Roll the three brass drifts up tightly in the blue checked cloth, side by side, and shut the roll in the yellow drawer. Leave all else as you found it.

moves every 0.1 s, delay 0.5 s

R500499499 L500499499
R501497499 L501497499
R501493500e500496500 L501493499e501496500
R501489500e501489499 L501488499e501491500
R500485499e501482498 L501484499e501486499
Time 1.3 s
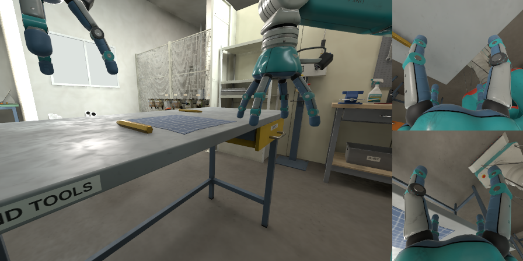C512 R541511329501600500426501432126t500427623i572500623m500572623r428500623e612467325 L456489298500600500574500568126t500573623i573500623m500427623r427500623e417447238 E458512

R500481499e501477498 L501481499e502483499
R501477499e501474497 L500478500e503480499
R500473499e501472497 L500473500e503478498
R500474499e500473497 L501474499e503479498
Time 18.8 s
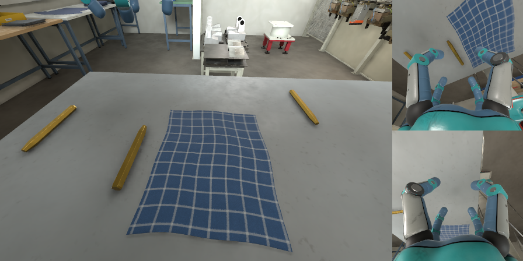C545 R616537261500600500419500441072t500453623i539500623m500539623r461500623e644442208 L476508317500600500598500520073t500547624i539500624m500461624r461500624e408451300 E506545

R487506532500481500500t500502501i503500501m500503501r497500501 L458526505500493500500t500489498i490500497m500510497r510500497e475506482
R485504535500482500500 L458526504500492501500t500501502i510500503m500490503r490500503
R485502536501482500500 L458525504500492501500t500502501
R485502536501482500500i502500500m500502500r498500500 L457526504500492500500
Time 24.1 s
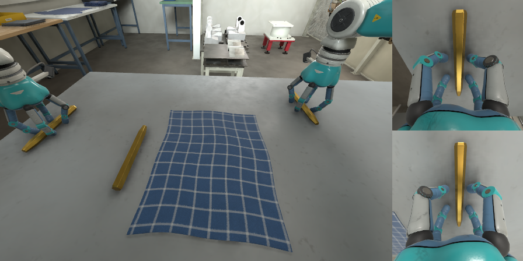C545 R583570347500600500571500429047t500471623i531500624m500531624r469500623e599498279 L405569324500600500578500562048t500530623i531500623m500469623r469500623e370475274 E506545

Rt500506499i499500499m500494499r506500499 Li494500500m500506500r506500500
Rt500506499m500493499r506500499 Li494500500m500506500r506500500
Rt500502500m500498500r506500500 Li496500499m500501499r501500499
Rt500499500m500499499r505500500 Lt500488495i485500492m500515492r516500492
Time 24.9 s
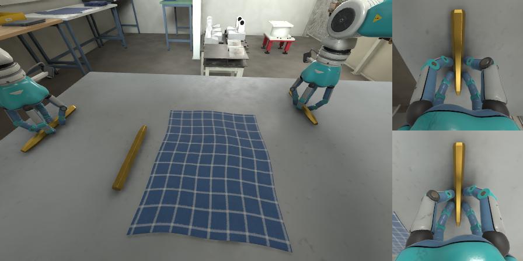C545 R583570347500600500571500429023t500484623i523500623m500521624r482500623e600498279 L405568323500600500578500562030t500524624i520500624m500481624r478500624e370475274 E506545

R499491500t500521485i472500481m500468477r529500478 L500492499t500482489i472500481m500528480r530500480
R500480499t500520486i471500480m500468477r530500477 L500481499t500483491i474500483m500527482r528500482
R501465499i470500479m500467476 L500466500t500486493i477500485m500524485r526500485
R500458498r530500476 L500458499t500483490i474500481m500527481r529500481
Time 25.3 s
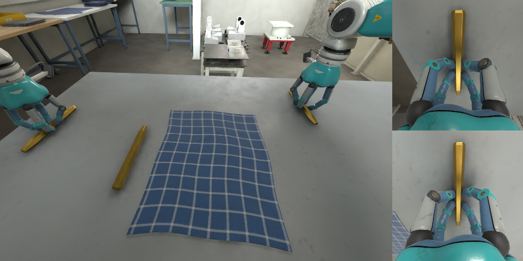C545 R583570348500600500571500429019t500487622i518500621m500519623r487500622e599498279 L405568324500600500578500562018t500517621i515500621m500485621r483500622e370475274 E506545

R500470499 L500470499t500481489i471500478m500530478r532500478
R500489499 Lt500480487i470499476m500531476r533499476
Lt500480488i470499476r533499476
Li470499476r533499476
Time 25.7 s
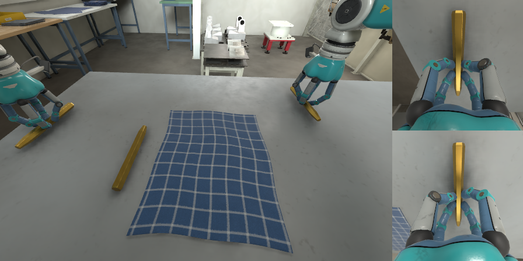C545 R583564347500600500571500429014t500489621i517500621m500517622r488500621e601497278 L405563323500600500578500562018t500517621i514500622m500485621r483500622e369473273 E506545

L503497498500498500500
L517497494500492500500
L533498490500486500500
L541498488500483500500
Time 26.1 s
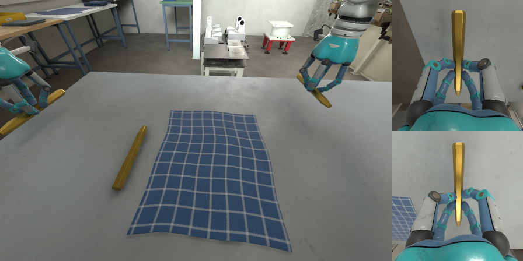C545 R583555347500600500570500429014t500489621i517500621m500517622r488500621e605492278 L405554323500600500578500562017t500516621i514500622m500486622r483500622e367467271 E506545

L542497488501482500500
Ri470500478m499467475 L540497488501482500500t500481488i470499476r533499476
L540498488500482500500i470499476r533499476e518506519
L541498488500482500500i470498476r533498476
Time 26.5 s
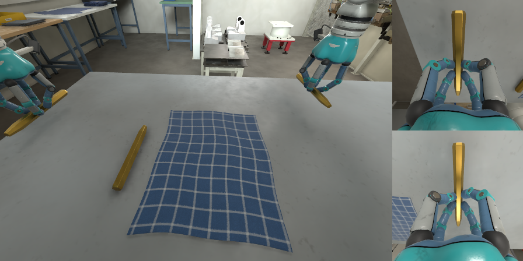C545 R583555347500600500570500429014t500489621i517500621m500517622r488500621e605492279 L410554322500600500573500569017t500516621i514500622m500486622r483500622e368467272 E506545

Rt500519487m499467475 L541497488500482500500t500480487
Rm499467475 L541497488500482500500
Rm499467475 L540498487500482500500
Rm499467475 L540498488500482500500
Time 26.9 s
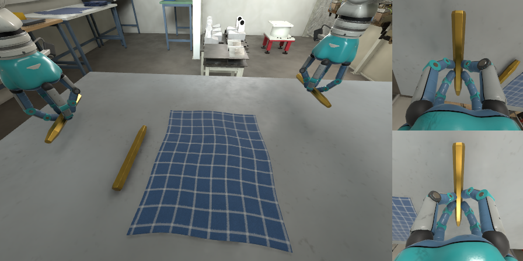C545 R583555347500600500570500429014t500489621i517500621m500517622r488500621e605492279 L428554317500600500552500586017t500516621i514500622m500486622r483500622e373471278 E506545

Ri470501477m498467475 L540497488500482500500
Ri470501477m498467475 L540497488500482500500
Ri470501477m498467475 L540498488500482500500
Ri470501477m498467475 L540498488500482500500
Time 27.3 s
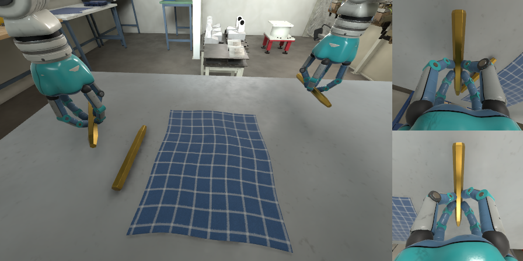C545 R583555347500600500570500429014t500489621i517500621m500517622r488500621e605492278 L446554313500600500527500596017t500516621i515500622m500485622r483500622e382474286 E506545

Ri470501477m498467475r530501477 L541498488500482500500e536509513
Ri469501477m498467475r530501477 L541498488501482500500
Ri469501477m498467475r530501477 L540497488501482500500
Ri469501477m498467475r530501477 L540497487500482500500
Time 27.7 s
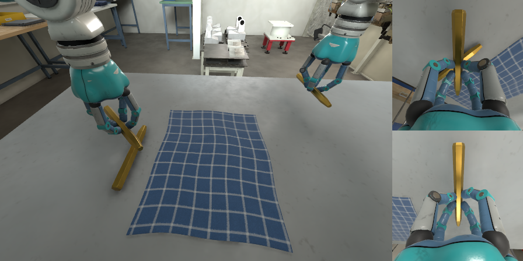C545 R583555347500600500570500429014t500489621i517500621m500517622r488500621e605492278 L464554308500600500500500600017t500516620i515500622m500485622r483500622e394480294 E506545

Rt499519488i470501477m498467475r529501477 L540498487500483500500
Rt499519488i470501477m498467475r529501477 L540498488500483500500
Rt499519488i470501477m498467475r529501477 L538499489500483500500
Rt499519488i469501477m498467475r529501477 L532507490501485500500
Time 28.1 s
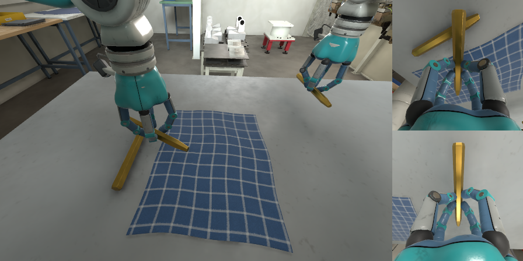C545 R583555347500600500570500429014t500489621i517500621m500517622r488500621e605492278 L482554303500600500472500596017t500516620i515500622m500485622r483500622e409485299 E506545

Ri469501477m498467475r529501477 L525516492501489500500
Ri469501477m497467475r530501477 L513523495
Ri469501477m497467475r530501477 L504525498500499499500
Ri469501477m497467475r530501477 L499515499
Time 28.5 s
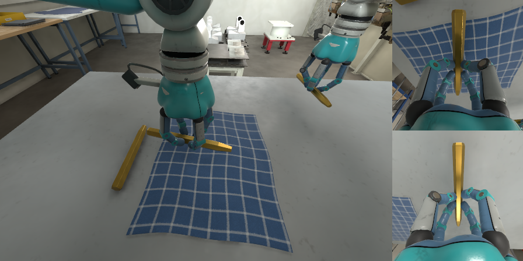C545 R583555347500600500570500429014t500489621i517500621m500517622r488500621e605492278 L500554298500600500448500585017t500516620i515500622m500485622r483500622e426490301 E506545

Rt499519487i469501476m497467474r530501476 L499503498
Rt499519487i469501476m497467474r530501476
Rt499519487i469501476m497467474r530501476
Rt499519487i469501476m497467474r530501476 L500498499
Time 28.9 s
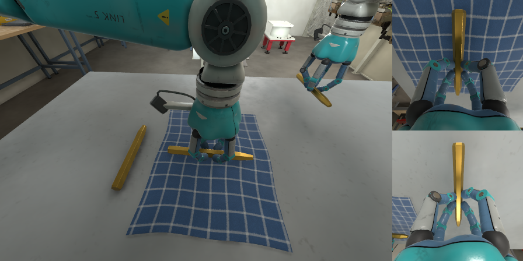C545 R583555347500600500570500429014t500489621i517500622m500517622r488500622e605492278 L509563296500600500437500578017t500516620i515500622m500485622r483500622e438496299 E506545

Rt499519487i469501476m497467474r530501476 L504501499
Rt499519487i469501476m497467474r530501476 L508505498t500485492i476500484m500525483r525500484
Rt499519487i469501476m497467474r530501476 L506503498500499501500t500495498i491500496m500509496r509500496
Rt499518488i469501476m497467475r530501476 L502499499t500501500i501500500m500499500r499500500
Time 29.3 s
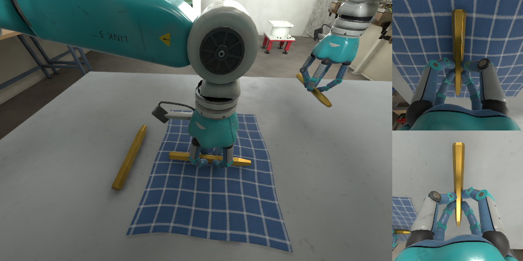C545 R583555347500600500570500429014t500489621i517500622m500517622r488500622e605492279 L509566296500600500437500578017t500516620i515500622m500485622r483500622e438498298 E506545

Rt499518488i469501476m497467475r530501476 Lt500502500i502500500m500498500r498500500
Rt499518488i469501476m497467475r530501476 Lt500503500i503500500m500497500r497500500
Rt499518488i469501476m497467475r530501476 Lt500504500i504500500m500496500r496500500
Rt499518488i469501476m497467475r530501476 Lt500508501i509500500m500491500r493500500
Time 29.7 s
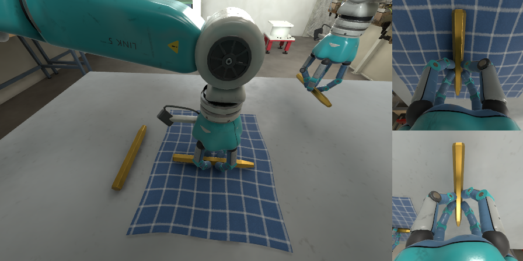C545 R583555347500600500570500429014t500489621i517500622m500517622r488500622e605492279 L511568296500600500437500578017t500516621i515500622m500485622r483500622e439499297 E506545

Rt499518488i469501476m497467475r530501476 Lt500507502i509500501m500491501r494500501
Rt499518488i469501476m497467474r530501476 Lt500504502
Rt499518488i470501476m497467474r530501476 Li503500501m500497501
Rt499518488i470502476m497467475r530502476
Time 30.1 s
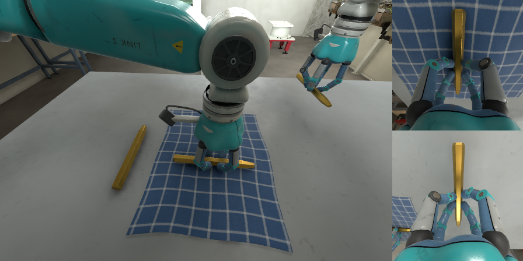C545 R583555347500600500570500429014t500489621i517500622m500517622r488500622e605492279 L511567296500600500436500577023t500519621i517500622m500483622r481500622e441499297 E506545

Rt499518488i470502476m497467475r530502476
Rt499518488i470502476m497467475r530502476 L499496499
Rt499518488i470502476m497466474r530502475 L496484500
Rt499518488i470502476m497466474r530502475 L491472500500501500500t500504500i504500500m500496500r495500500
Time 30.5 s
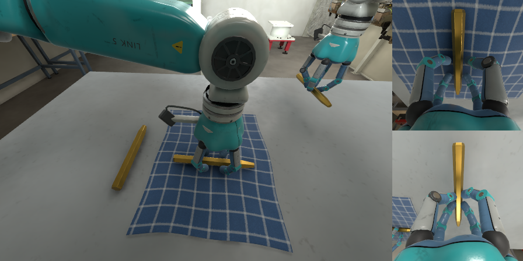C545 R583555347500600500570500429014t500489621i517500622m500517622r488500622e605492279 L511567296500600500436500577039t500526623i526500623m500474623r474500623e440499297 E506545

Rt499518488i470502476m497466474r530502476 L481470501500503500500t500509500i508500500m500492500r491500500
Rt499518488i470502476m496466474r530502476 L474474502500505500500i508500500m500492500
Rt499518488i470502476m496466474r530502476 L476484502500510500500
Rt499518488i470502476m496466474r530502476 L483492501500515500500
Rt499518488i470502476m496466474r530502476 L486497501500517500500
Rt499518488i470502476m496466474r530502476 L485498501500518500500
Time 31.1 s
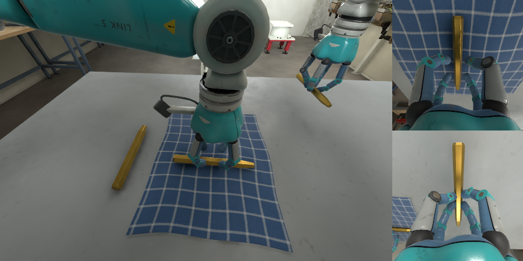C545 R583555347500600500570500429014t500489621i517500622m500517622r488500622e605492279 L509561296500600500437500577040t500526623i527500623m500473623r474500623e438496299 E506545

Rt499518488i470502476m496466474r530502476 L484498501500518500500
Rt499518488i470502476m496466474r530502476 L484498501500518500500
Rt499518488i470502476m496466474r530502476 L484499502500518500500
Rt499518488i470502476m496466474r530502476 L484499502500517500500
